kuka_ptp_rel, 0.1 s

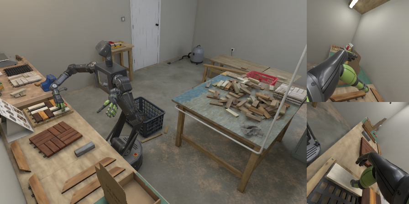R joints 57 68 -75 96 122 -52 -87, 438 -256 72, 18 15 -97, -1 99 15, 56, tips 15 11 124, 24 82 125, 7 82 125, -10 40 66, -21 39 59. L joints 9 42 33 143 0 -91 89, 392 500 413, 92 20 -35, 8 -94 -34, 96, tips 15 12 123, 21 -106 124, 4 -106 125, -13 -107 122, -28 -104 102. Torso joints 462. Base. Camera 846 1437 1126, -58 -61 -54, -73 68 1

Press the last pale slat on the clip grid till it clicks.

R: PTP_REL {A1 0.01, A2 -0.12, A3 -0.03, A4 -0.04, A5 -0.02, A6 -0.01, A7 0.31}
L: PTP_REL {A1 -0.02, A2 -0.01, A3 0.06, A4 0.05, A5 0.03, A6 -0.03, A7 -0.02}
